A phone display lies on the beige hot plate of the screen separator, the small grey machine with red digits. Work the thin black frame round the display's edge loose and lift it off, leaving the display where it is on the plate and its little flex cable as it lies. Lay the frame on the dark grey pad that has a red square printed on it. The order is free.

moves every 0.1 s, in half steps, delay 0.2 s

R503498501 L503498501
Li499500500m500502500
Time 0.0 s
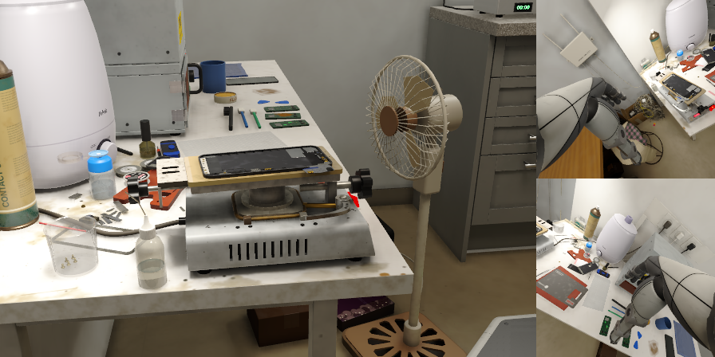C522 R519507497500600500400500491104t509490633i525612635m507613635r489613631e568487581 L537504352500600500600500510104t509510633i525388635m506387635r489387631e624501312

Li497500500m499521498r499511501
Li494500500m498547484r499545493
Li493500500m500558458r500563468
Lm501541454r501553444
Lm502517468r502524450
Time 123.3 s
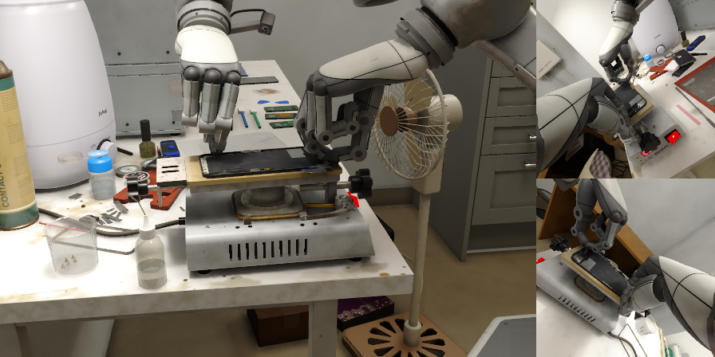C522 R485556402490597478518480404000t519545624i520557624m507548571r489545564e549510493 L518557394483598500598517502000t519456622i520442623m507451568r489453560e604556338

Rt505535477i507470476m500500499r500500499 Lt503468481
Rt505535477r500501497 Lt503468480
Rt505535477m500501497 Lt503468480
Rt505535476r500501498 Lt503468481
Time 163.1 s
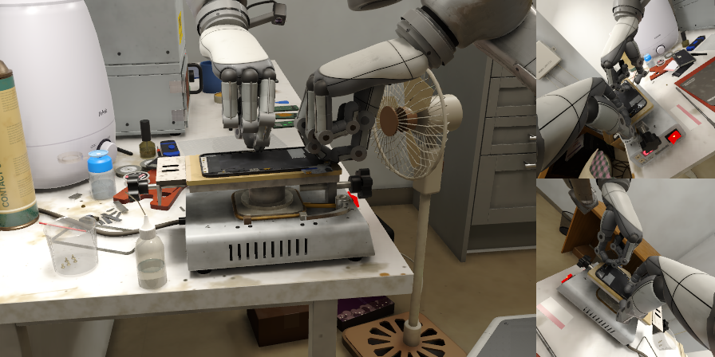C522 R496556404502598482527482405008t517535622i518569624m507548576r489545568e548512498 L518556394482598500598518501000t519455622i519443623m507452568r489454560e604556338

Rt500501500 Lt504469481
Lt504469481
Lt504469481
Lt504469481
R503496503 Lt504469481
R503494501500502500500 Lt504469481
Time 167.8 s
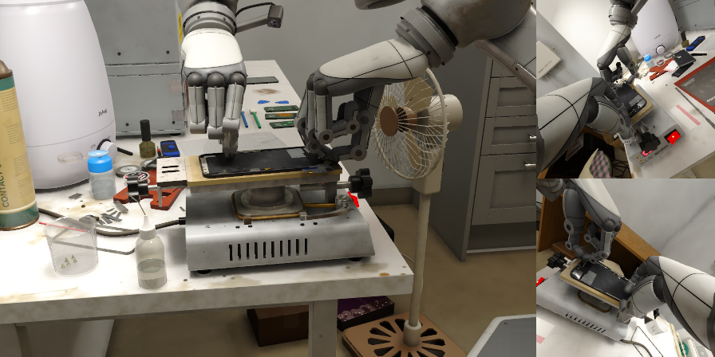C522 R489556400502598481507481402006t517535622i518568624m507547580r489543571e549511491 L518556394482598500598518502000t519455622i519443623m507452568r489454560e604556338

R505500498 Lt503469481
Lt503469481
Lt503469481
R501498497t501505499 Lt503469481
R498498496 Lt503469481
R497498497 Lt503469481
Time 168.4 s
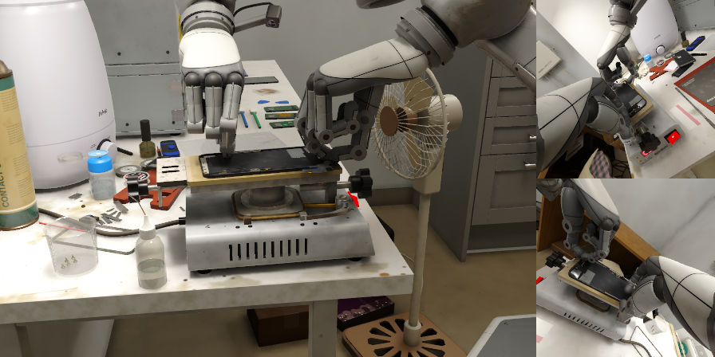C522 R489556400501598481507481402006t517536622i518568624m507547580r489543571e550510490 L518556394482598500598518502000t519455622i519443623m507452568r489454560e604556338

R495498498 Lt503469481
R495498498 Lt503469481
Lt503469481
R505500498 Lt503469481
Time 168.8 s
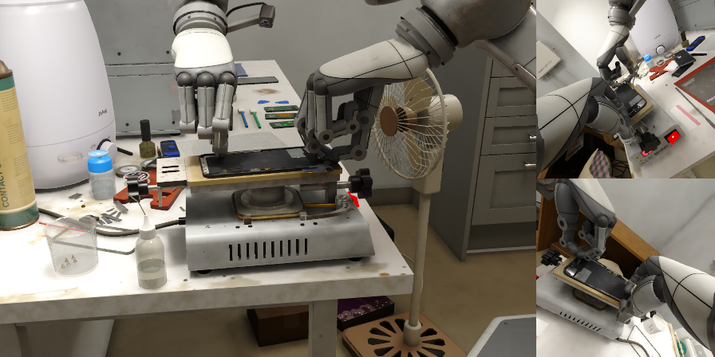C522 R486556400502598481507481402006t517536622i518568624m507547580r489543571e552508484 L518556394482598500598518502000t519455622i519443623m507452568r489454560e604556338

R507500501t501505498 Lt503469481
Lt503469481
Lt503469481
Lt503469481
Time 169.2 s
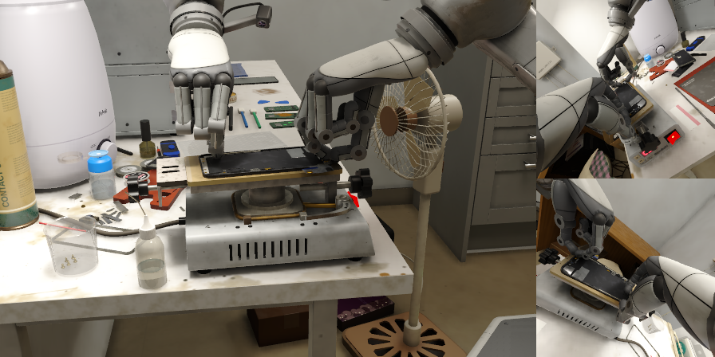C522 R486556399502598481507481402006t517535622i518568624m507547580r489543571e554506478 L518556394482598500598518502000t519455622i519443624m507452568r489454560e604556338

R508498499t501504499e504512494 Lt503469481e501502502
R506498499e506518489 Lt503469481e501502502
Re507512492 Lt503469481
Lt503469481
Lt503469481
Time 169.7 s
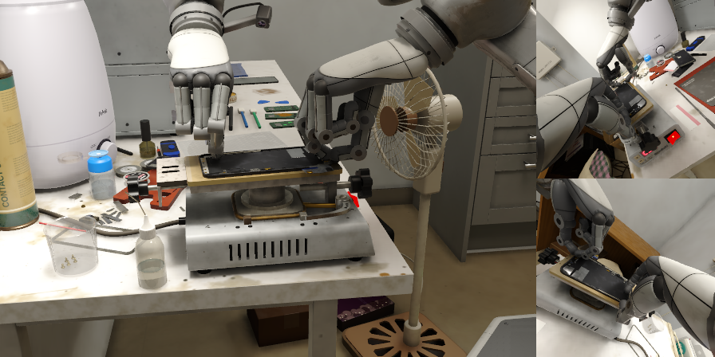C522 R485556399501598481507481402006t517535622i518568624m507547580r489543571e554507478 L518556394482598500598518502000t519455622i519443624m507452568r489454560e604557338

Lt503469481
Lt503469481
R507498506 Lt503469481
R506496508 Lt503469481
R509490511 Lt503469481
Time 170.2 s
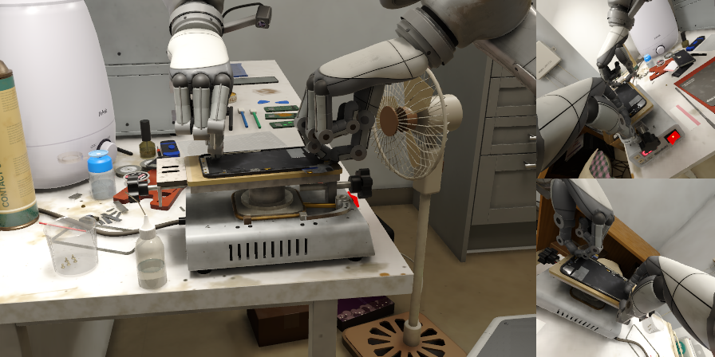C522 R485556399501598481507481402006t517535622i518568624m507547580r489543571e555508477 L518556394482598500598518502000t519455622i519443624m507452568r489454560e603557338

R515484515e483546556 Lt503469481
R530480524e481560574 Lt503469481
R544480530t500498501 Lt503469481
R555488535t499496501 Lt503469481
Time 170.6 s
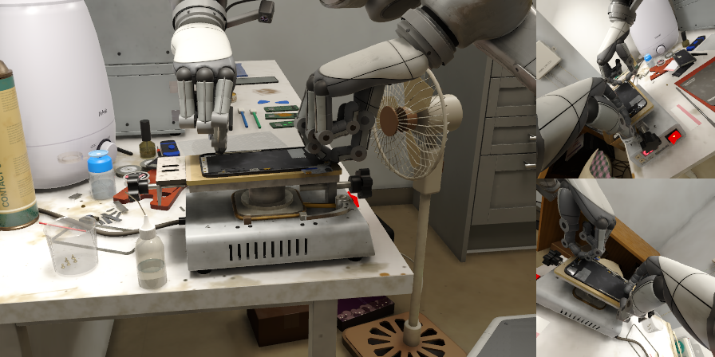C522 R487554401501598481507481402002t518539621i518568624m507547580r489543571e552514485 L518556394483598500598517502000t519455622i520443623m507452568r489454560e603557338

R555494530 Lt503469481
R538498520 L501502502t503469481
R517498508 Lt503469481
Lt503469481
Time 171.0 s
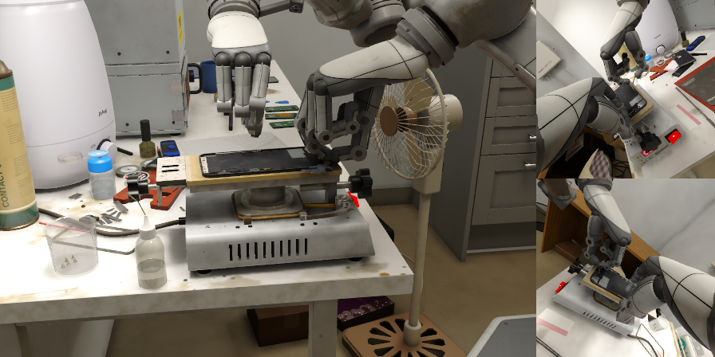C522 R497552407501598481507481402006t517535622i518568624m507547580r489543571e549527503 L518556394482598500598518501000t519455622i519443623m507452568r489454560e604557338

Lt503469481
Lt503469481
Lt503469481
L501498502500500500500t503469481
Lt503469481
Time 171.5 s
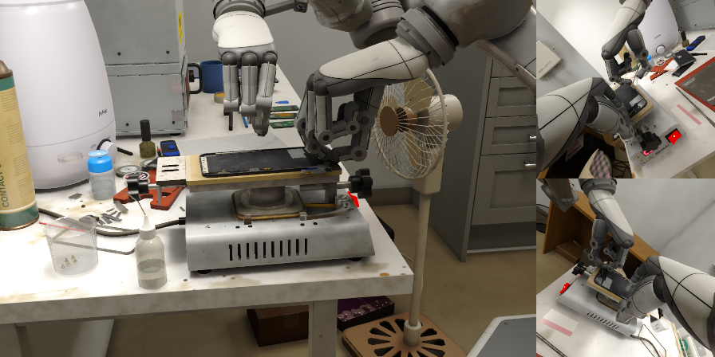C522 R498552408501598481508481402006t517535622i518568624m507547580r489543571e549528505 L518556394483598500598517502000t519455622i520443623m507452568r489454560e604557338

Lt503469481
Lt503469481
L501498502500500500500t503469481
Lt503469481
Lt503469481
Lt503469481
Lt501476487i505523484
Lt500491496i501509495
Lt500501500i500499500
Lt500501500i500498500
Lt500502500m500500501
Lt499505500i499495500m500501506r500502505
Lt499508500i499492500r500501506
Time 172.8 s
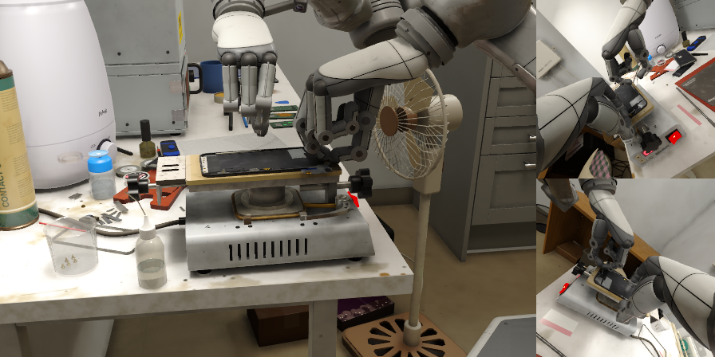C522 R498552408502598481508481402006t517535622i518568624m507547580r489543571e549528505 L518556394483598501598517502000t518457623i519442624m507452568r489454560e604557338

Lr500501506
Lm499500502r500501506
Lm499500506
Lm500500502r500501503
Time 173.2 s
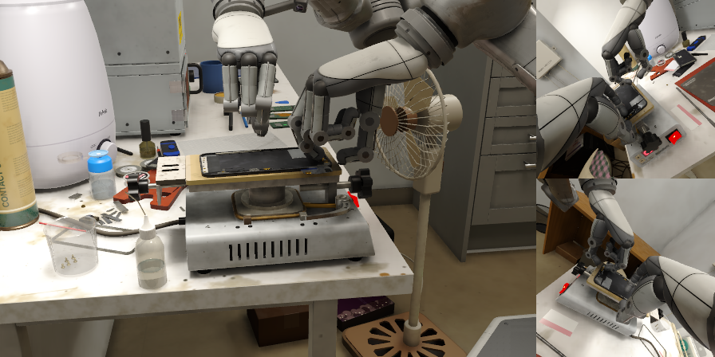C522 R498552408502598481508481402006t517535622i518568624m507547580r489543571e549528505 L518556394483598501598517502005t517464622i518434624m507453574r489455567e604557338

Lm500500502
Lm500500502
Lr500500501
Lm500500502
Lm500500502
L503496501m500500501
L502492499498502501500
L500486496
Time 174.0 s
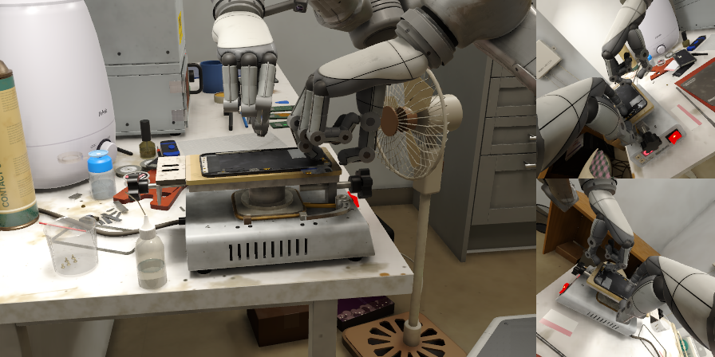C522 R498552408502598481508481402006t517535622i518568624m507547580r489543571e549528505 L518556393483598501598517502005t517465623i518433624m507453580r489457572e604557338

L499480492
L497478488500502500500
L494478487500506500500
L492480486500518500500
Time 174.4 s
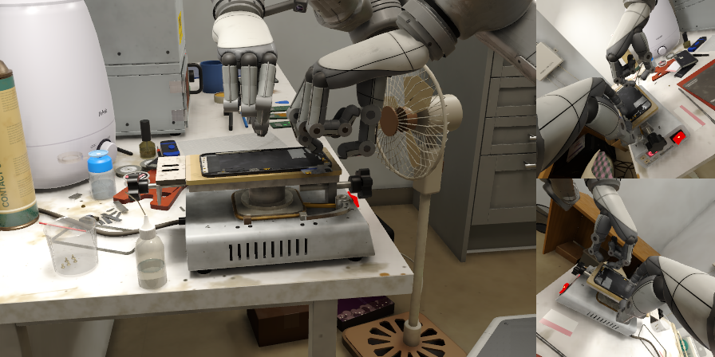C522 R498552408502598481508481402006t517535622i518568624m507547580r489543571e549528505 L517553391483598500598517500005t517465623i518433624m507453580r489457572e603554337

L490484487500530500500
L487484486498536501500
L487484486498538501500
L485486487500538500500
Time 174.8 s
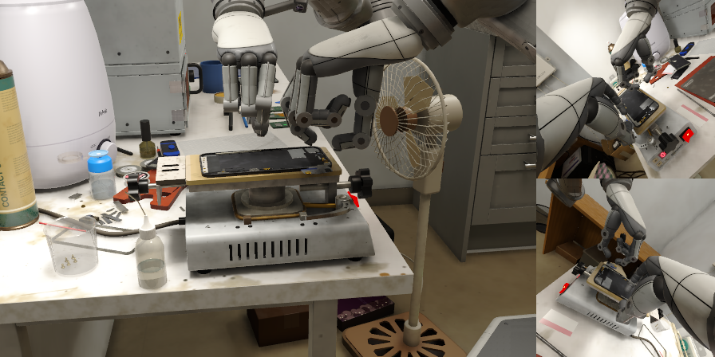C522 R498552408501598481508481402006t517535622i518568624m507547580r489543571e549528505 L515550389483599503597517485005t517465623i518433624m507453580r489457572e605551334

L484488488502536499500
L482488488502536499500
L481490487501536502500
L482490488501538502500
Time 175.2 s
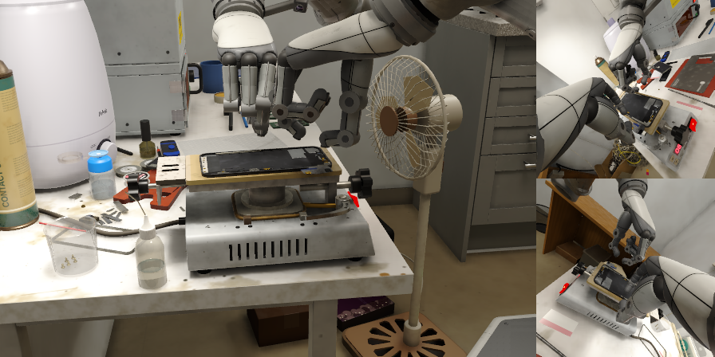C522 R498552408501598481508481402006t517535622i518568624m507547580r489543571e549528505 L511548386485599507589516458005t517465623i518433624m507453580r489457572e606545329

L480492489500538500500
L479494492500536500500
L480494494500536500500
L478494495498536501500
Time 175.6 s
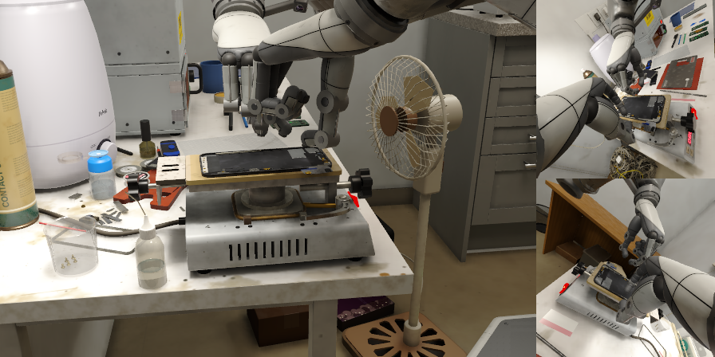C522 R498552408501598481508481402006t517535622i518568624m507547580r489543571e549528505 L507547383487599511574517435005t517465623i518433624m507453580r489457572e603539328

L476496495498536501500
L477500497500536500500
L477500497500536500500
L478500499500538500500
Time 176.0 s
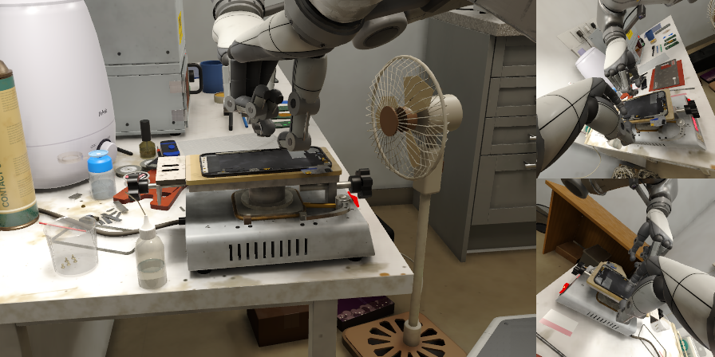C522 R498552408501598481508481402006t517535622i518568624m507547580r489543571e549528505 L502546382491599514554517418005t517465623i518433624m507453580r489457572e596535331

L477502502498538501500
L478504505498536501500
L479506507498536501500
L479506507498534501500
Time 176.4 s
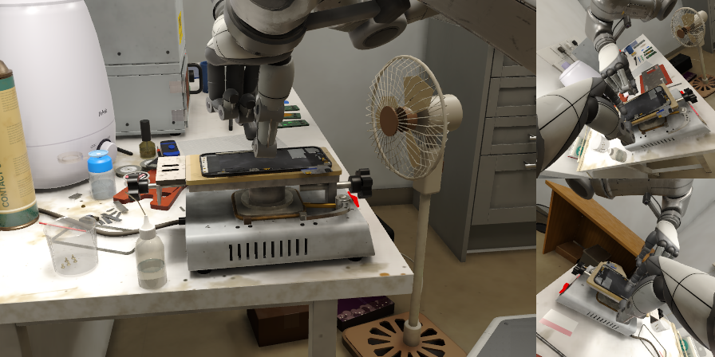C522 R498552408501598481508481402006t517535622i518568624m507547580r489543571e549528505 L496547381495599516529517406006t517465623i518433624m507453580r489457572e586530338

L480508509497530499500
L483508512500518500500
L489510514
L492512512498500501500
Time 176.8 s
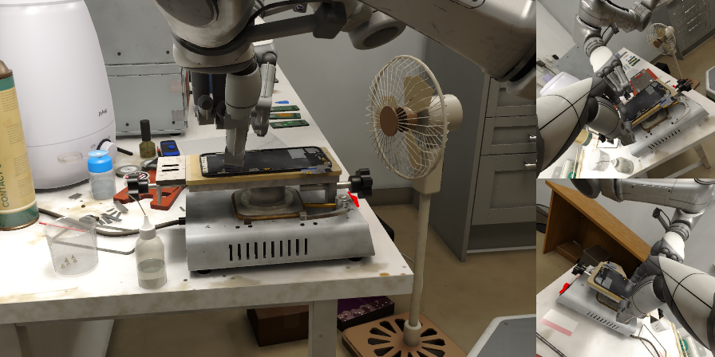C522 R498552408501598481508481402006t517535622i518568624m507547580r489543571e549528505 L492549383499599517506517402006t517465623i518433624m507453580r489457572e575524349

L494512511
L496510511
L499506507
L502502504
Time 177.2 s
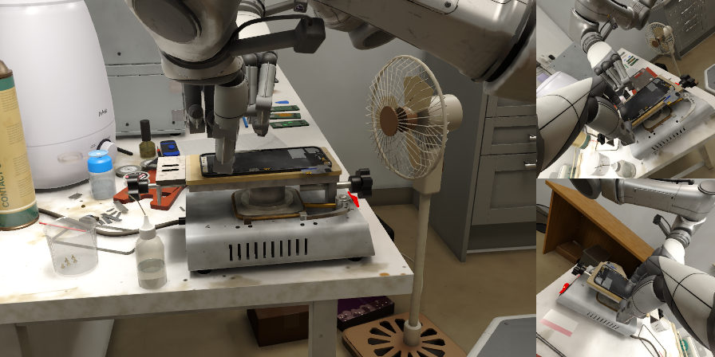C522 R498552408501598481508481402006t517535622i518568624m507547580r489543571e549528505 L489552385499599517505517402006t517465623i518433624m507453580r489457572e573523353

L503500503
hold
hold
hold
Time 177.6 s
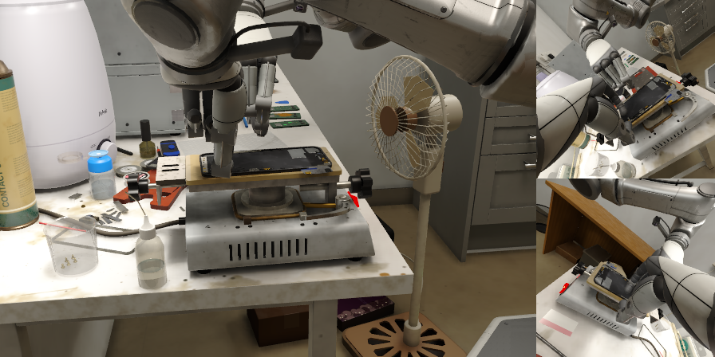C522 R498552408502598481508481402006t517535622i518568624m507547580r489543571e549528505 L489553385499599517505517402006t517465623i518433624m507453580r489457572e572524354

hold
hold
L503496503
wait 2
L503498503
hold
L501500502
L496504500
L496508500
L499510503
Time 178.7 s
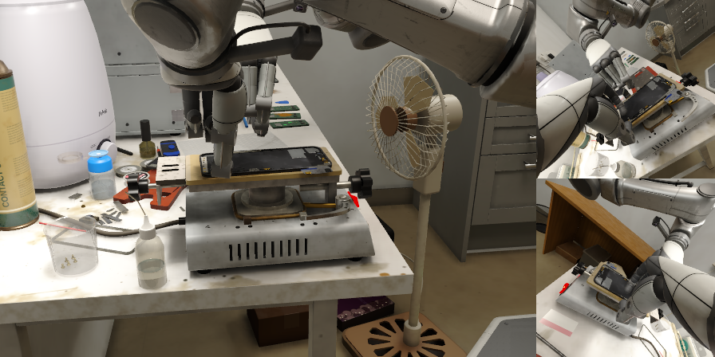C522 R498552408501598481508481402006t517535622i518568624m507547580r489543571e549528505 L489554385499599517505517402006t517465623i518433624m507453580r489457572e572524354

L502508504
L503506503
L503504503
L503502503
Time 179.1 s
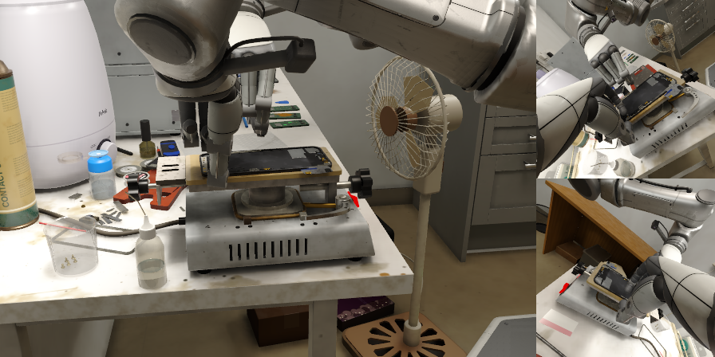C522 R498552408502598481508481402006t517535622i518568624m507547580r489543571e549528505 L488556385499599517505517402006t517465623i518433624m507453580r489457572e572524355

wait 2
Lt501496500i500503501
Lt501495500i500504501
L503500501t501495500i500505500
Lt501494500i501506500
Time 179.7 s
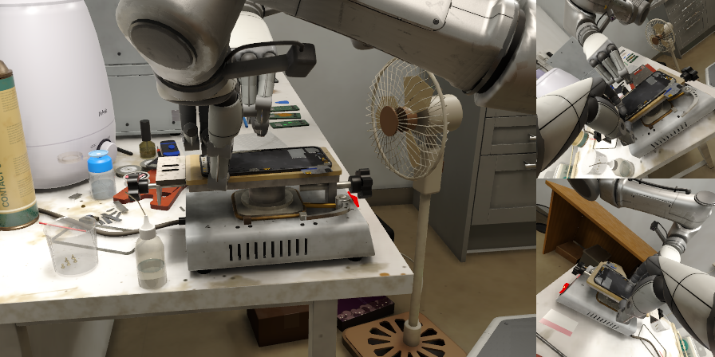C522 R498552408501598481508481402006t517535622i518568624m507547580r489543571e549528505 L488557385499599517505517402005t517464623i519433624m507453580r489457572e572525355

Lt501495500i501506500
Lt500498500
Lt500500499i500506499
Lt501497499i500502499
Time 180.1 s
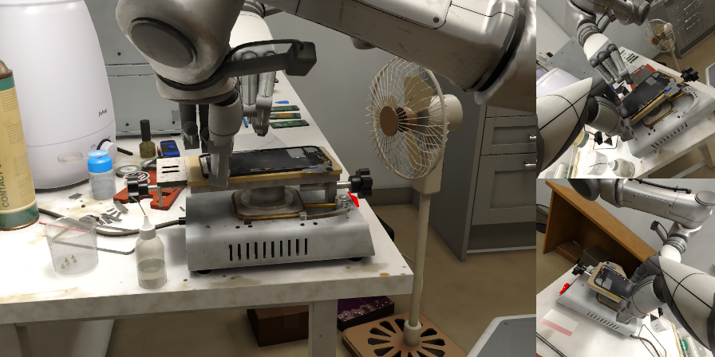C522 R498552408501598481508481402006t517535622i518568624m507547580r489543571e549528505 L488556385499599517505517402000t518459623i519438624m507453580r489457572e572524355

L503502501t502485494i502512493m500500499r500500498
Lt504473487i505521486m500500497r500500497
Lt504468481i506526480m500500496r500500497
R502498504 Lt504468481r500500497
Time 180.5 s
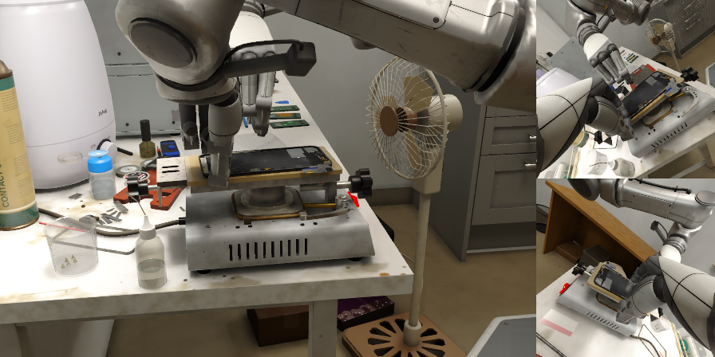C522 R498552408502598481508481402006t517535622i518568624m507547580r489543571e549528505 L488557385499599517505517402000t519456622i520443622m507453580r489457571e572524355

L504502505t505468480i507527479m500500497r500500497
Lt504468480m500500497r500500497
Lt504468480m500500497r500499497
Lt504468480m500500497r500499497
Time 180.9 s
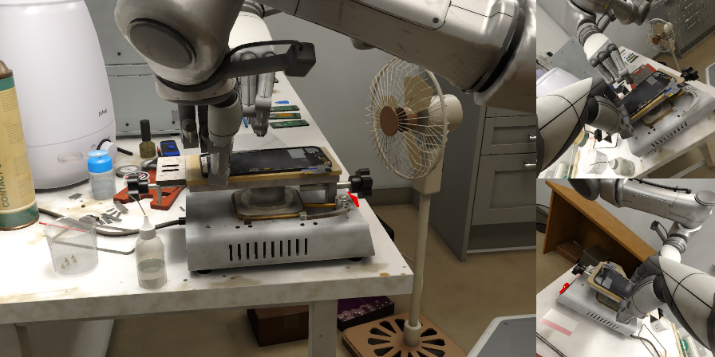C522 R498553408502598481508481402006t517535622i518568624m507547580r489543571e549528505 L488557385499599517505517402000t519455623i520443623m507453575r489456567e572524355

L503500503t505468480m500500497r500499497
Lt505468480m500500497r500499497
L504502505t505468480i507528478m500499497
Lt505468480r500499498
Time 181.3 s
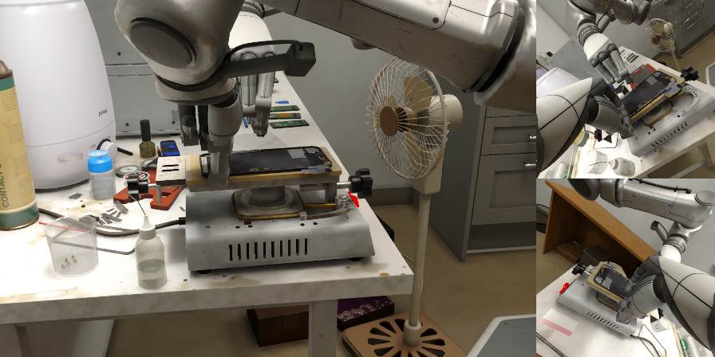C522 R498553408501598481508481402006t517535622i518568624m507547580r489543571e549528505 L488557385499599517505517402000t519455623i520442623m507453571r489455563e571524355

Lt505468480m500499498r500499499
Lt504468480m500499499r500499499
Lt504468480
Lt504468480
Lt504468480
L505500502t504468480
Lt504468480
L504502505t504468480
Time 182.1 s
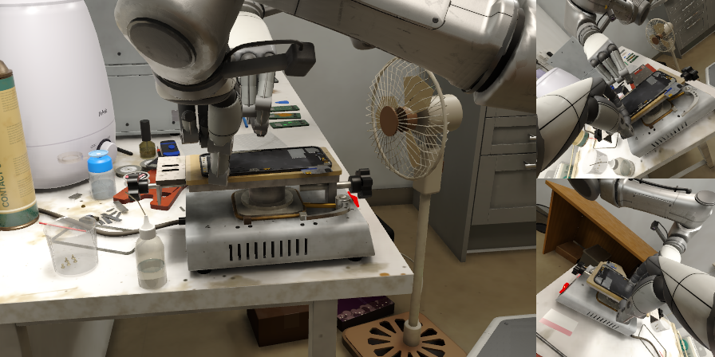C522 R498553408501598481508481402006t517535622i518568624m507547580r489543571e549528505 L488557385499599517505517402000t519455623i520442623m507451568r489454560e572524355

Lt504468480
Lt504468480
Lt504468480
Lt504468480
Lt504468480
Lt504468480
Lt504468480
Lt504468480
L503500503t504468480
Lt504468480
Lt504469480
Lt504468480
Lt504468480
R505502496 Lt504468480
R506508484 Lt504469480
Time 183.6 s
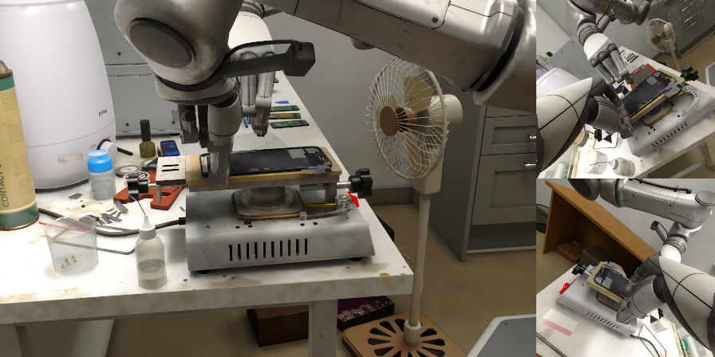C522 R498553408501598481508481402006t517535622i518568624m507547580r489543571e549528505 L488557385499599517505517402000t519455623i520442623m507451568r489454560e571524355

R506512475 Lt504468480
R506510475 Lt504468480
R505506482 Lt504469480
R504504494 Lt504469480
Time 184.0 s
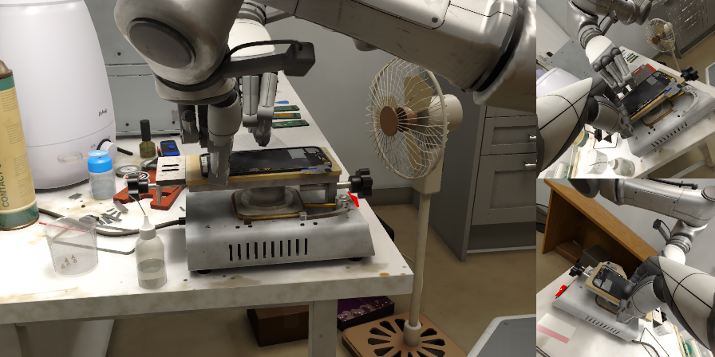C522 R499555404502598481508481402006t517535622i518568624m507547580r489543571e550528502 L488557385499599517505517402000t519455623i520442623m507451568r489454560e571524355

R503504501 Lt504469480
Lt504469480
R503500501 Lt504468480
Lt504469480
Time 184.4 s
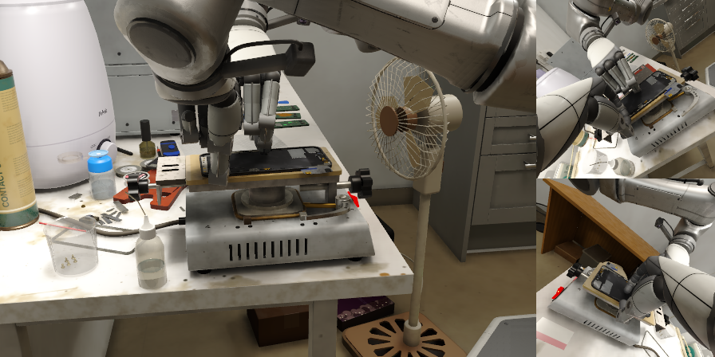C522 R499556402501598481508481402006t517535622i518568624m507547580r489543571e550528500 L488557385499599517505517402000t519455623i520442623m507451568r489454560e571524355

Rr500501500 Lt504469480
Lt504469480
Lt504469480
Lt504469480
R503500503 Lt504469480
Lt504469480
Lt504469480
Lt504469480
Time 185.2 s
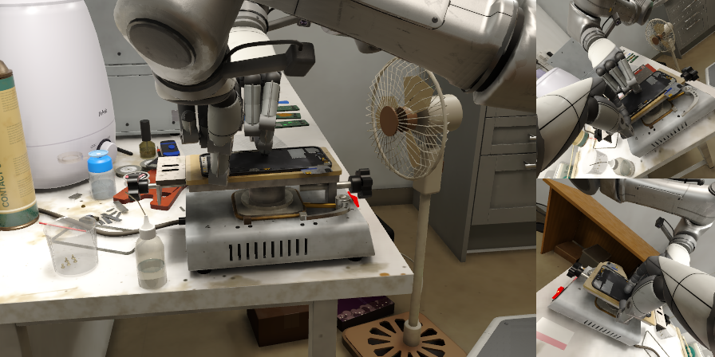C522 R499556402501598481508481402006t517535622i518568624m507547580r489544571e550529500 L488557385499599517505517402000t519455623i520442623m507451568r489454560e571524355

Lt504469480
Lt504469480
R504500500500506500500r500499500 Lt504469480
R509500500500512500500t500500501 Lt504469480
R512500503500518500500 Lt504469480
R514500502500520500500 Lt504469480
R514502502500518500500t500501500 Lt504469480
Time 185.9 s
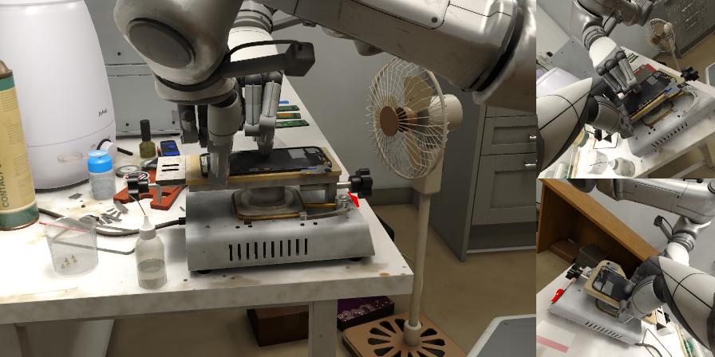C522 R500556402500598481502481402007t517534622i518568624m507547580r489543571e550530501 L488557385499599517505517402000t519455623i520442623m507451568r489454560e571524355

R513502501498518501500 Lt504469480
R515502500498520501500 L505500502t504469480
R515502500500520500500 Lt504469480
R515502500500518500500t500502500 Lt504469480
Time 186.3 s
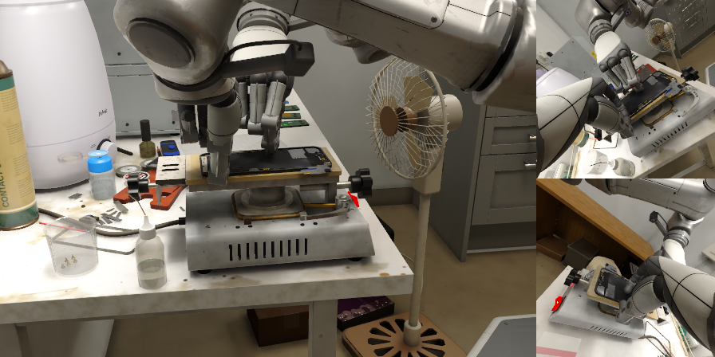C522 R502556402498598481488481403007t517534622i518568624m507547580r489543571e551535506 L487557385499599517505517402000t519455623i520442623m507451568r489454560e571524355

R515502500500518500500 Lt504469480
R515502500500514500500 L505500502t504469480
Rt501503500 Lt504469480
Lt504469480
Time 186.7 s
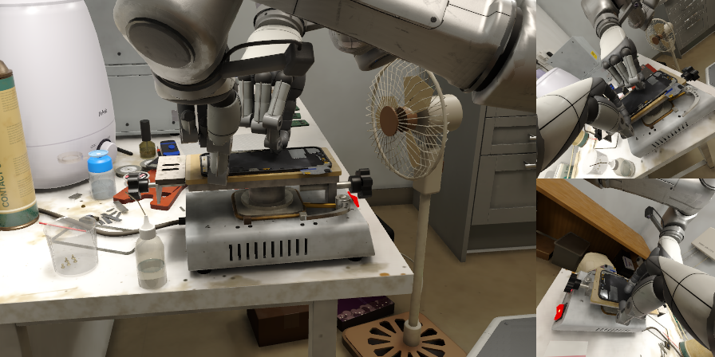C522 R504556403495598482475481405008t517534623i518568624m507547580r489543571e552538508 L487557385499599517505517402000t519455623i520442623m507451568r489454560e571524355

R505502498498502501500t501504500 Lt504469480
Lt504469480
R505504498 Lt504469480
R505504498500500500500t501505499 Lt504469480
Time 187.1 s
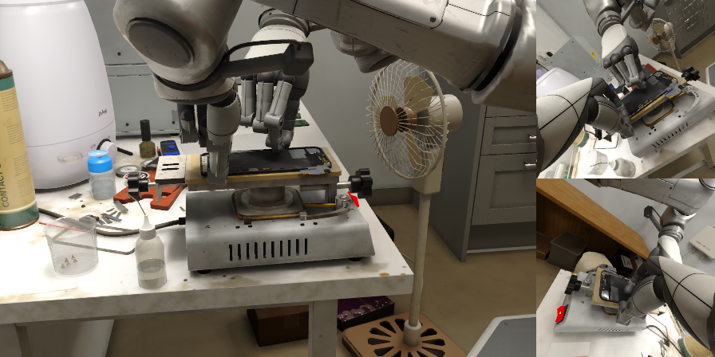C522 R504556403494598482473481406008t517533623i518568624m507547580r489543571e552539508 L487557385499599517505517402000t519455623i520442623m507451568r489454560e571524355

Re495488504 Lt504469480
Re483462521 Lt504469480
Rt501505499e476440530 Lt504469480
Re477432526 Lt504469480
Rt501506499e480430520 Lt504469480
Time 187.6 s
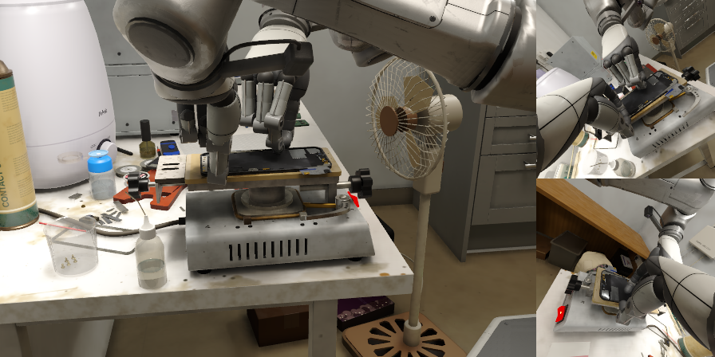C522 R504556403494598482473481406007t517534622i518568624m507547580r489543571e551535511 L487557385499599517505517402000t519455623i520442623m507451568r489454560e571524355

R505502496e483422516 Lt504469480
Re488432508 Lt504469480
R504502498 Lt504469480
Rt501507499 Lt504469480
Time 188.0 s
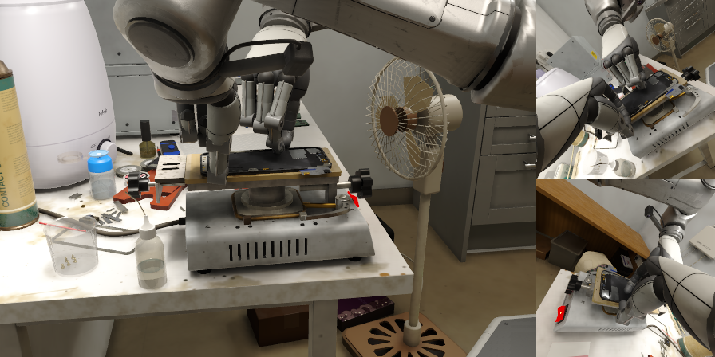C522 R504556403494598482473481406007t517534622i518568624m507547580r489543571e546519517 L487557385499599516505517402000t519455623i520442623m507451568r489454560e571524355

Lt504469480
R505502496t501507499 Lt504469480
Lt504469480
R507502497 Lt504469480
R509502496498504501500e500500500 Lt504469480
R514502496498508501500e499504498 Lt504469480
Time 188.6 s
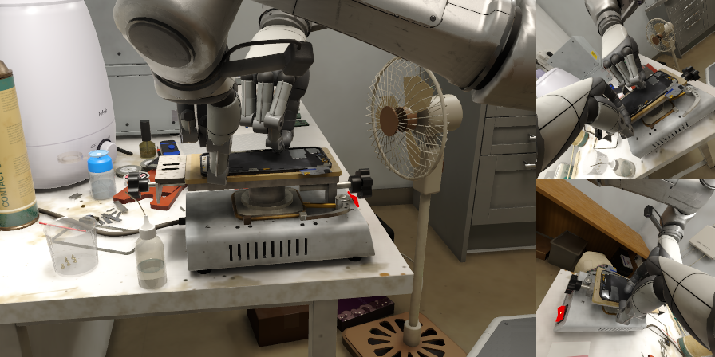C522 R504556403495598482473481406007t517534623i518568624m507547580r489543571e545515518 L487557385499599516505517402000t519455623i520442623m507451568r489454560e571524355

R516500497500510500500 L508500499t504469480
R516500497500510500500 Lt504469480
R514500498500510500500t501506498 Lt504469480
R514500498498508501500 Lt504469480
